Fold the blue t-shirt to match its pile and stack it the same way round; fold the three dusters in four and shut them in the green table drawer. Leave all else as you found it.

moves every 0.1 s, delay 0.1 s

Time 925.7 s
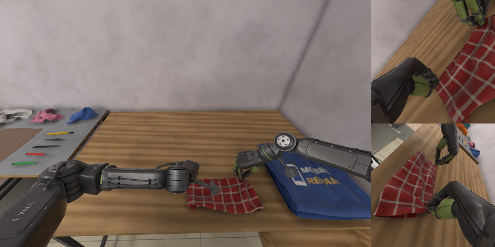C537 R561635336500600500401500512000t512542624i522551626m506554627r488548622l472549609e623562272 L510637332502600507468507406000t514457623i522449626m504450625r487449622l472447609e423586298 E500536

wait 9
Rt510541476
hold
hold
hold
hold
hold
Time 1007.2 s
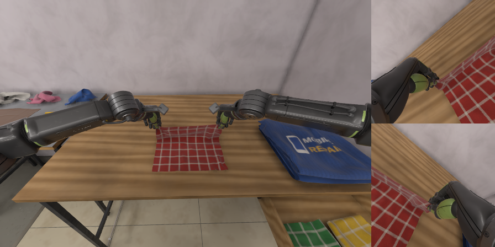C537 R537592366493598517489482598000t517545623i523554627m504543623r487546622l472549609e608542289 L473591365511598516486518403000t515448623i523442628m502451624r487453622l472451609e397555292 E500536

R500507476505498502500 L500507476505502498500
R500510477505498502500 L499510477505502498500
R499512477505498502500 L499512478505502498500
R500513478505498502500 L499514478505502497500
R500514478505498502500e510510489 L500514478505502497500
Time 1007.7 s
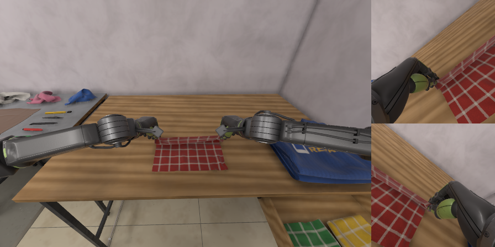C537 R538597354489596527486472595000t517545623i523554627m504542623r487546622l472549609e616548283 L473596353515596525484528405000t515448623i523442628m502451624r487453622l472451609e390560286 E500536

R500515479504498501500e509510490 L500514479504502498500
R499514480504498501500 L499515480504502499500
R500516481503499501500 L499516481504501499500
R500517482503499501500 L499517481503501499500
R499517484 L500517483
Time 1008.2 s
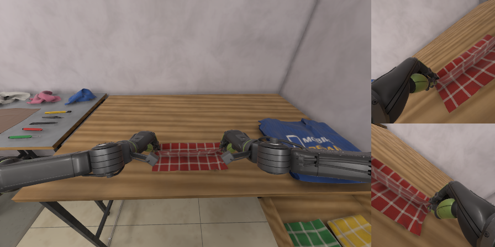C537 R538604344485593534484464592000t517545623i523554627m504542622r487546622l472549609e620554277 L474603343519593533482536408000t515448623i523442628m502451624r487453622l472451609e385567280 E500536

R499514487 L500515487
R499510491 L499511491
R499505495 L499506495
hold
hold
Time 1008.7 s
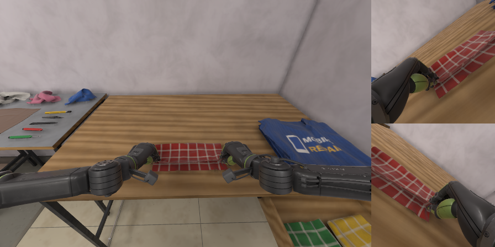C537 R538611338484592535484463591000t517545623i523554627m504542622r487546622l472549609e622559275 L474610337520592534482537409000t515448623i523442628m502451624r487453622l472451609e384571278 E500536

hold
hold
L499499499501500500500
R498499500501500500500 L498499500
R498499501
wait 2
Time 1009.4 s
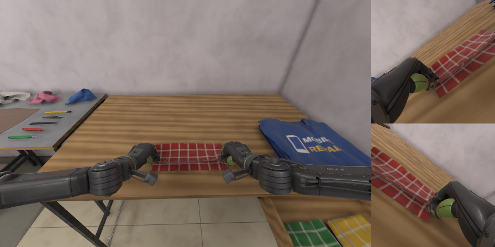C537 R538611339484592535484462591000t517545623i523554627m504542622r487546622l472549609e622559276 L474610337520592534482538409000t515448623i523442628m502451624r487453622l472451609e384571278 E500536

hold
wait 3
R499500498501499500500t503533480i496474487m501496497r500502500l500501500 L504499497502503499500t506467480i495529487m502508496r500499500l500499500e504521496
R499500497503499500500t501517491i497487494m500507501r500508500l499507501 L503499497503503499500t503486492i497516493m502499498r500491501l498492501e505547486
R499499496504498500500t499491500i499509500m499518503r499518501l499519501 L497501497503502500500t501514501i498495499m501487501r499484501l499482501e507557478
R499499496503498500500t499476502i499516500m499527504r499520501l500521500 L495501496503501500500t500527502i498487499m500482501r500476501l500480500e510551478
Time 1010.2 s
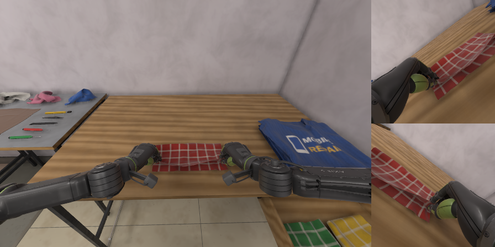C537 R538611339484591538482460590000t517547622i521556627m504544622r487551622l472554610e622560275 L475610337521591536479540411000t515447622i523442628m503450624r487448622l471446610e384580275 E500536

R500498495502498501500t498472502i500517499m500523503r501513500l501513499 L496500495502501500500t501529502i498483498m500483501r501483500l501487499e509537482
R500498494501498501500i500511498m501516500r501509499l501508499 L497499495501502500500t499524500i499490498m501486500r501491499l501493499e504518490
R500498493500497500500t499494500i500503499m501507500 L498498494501502500500t499510500i499497499m501493500l501496499
R500498493t500500501m500503501 L498498493501502500500t499503501i500502500m501497501
R502497493500498500500t500502500i500499500 L497497492500502500500
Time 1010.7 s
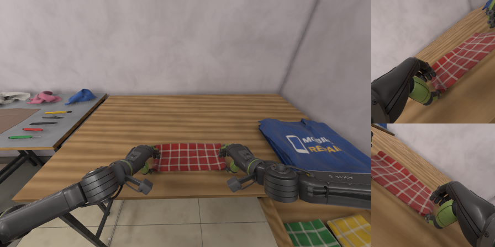C537 R538610336482590539479458588037t515520624i521572625m504572625r488571622l472573609e624560272 L473610335522590538477542413036t515479624i521427625m504428625r487428622l472427609e386595266 E500536

R502497492499497500500i500499500 L496497491498502500500t500499500i500501500
R502496491498497499500t500501500 L496497492498502500500
R503495492498498499500 L496496493498503500500
R504493494497498499500 L494493494497503501500
R505488496496498499500 L494488496496502501500
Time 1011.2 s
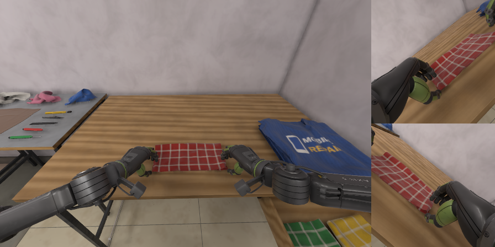C537 R540609332481591535475460588034t515522625i521571625m504572625r488572622l472574609e626559268 L472608331523591534472540412034t515478624i521429625m504428626r487428622l472427609e383592264 E500536

R504482498495497498500 L493482498495502501500
R505476501493496498500e502479493 L492476501493504502500
R505470503492495497500 L492471503491504503500
R505466505490496496500 L493467505490504504500
R503472504491496497500 L495471504492504503500
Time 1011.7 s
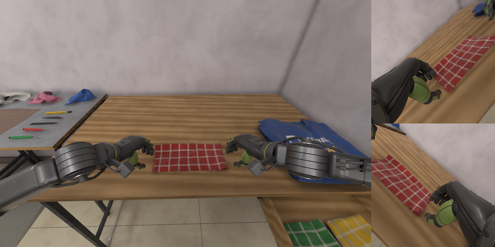C537 R543597333483596523467472590034t515522625i521571625m504572625r488572622l472574609e628550264 L468597331521596521466527410034t515478624i521429625m504428626r487428622l472427609e381582268 E500536

R500485501 L497484501
hold
R499499498 L499500499499500500500
L499500499
hold
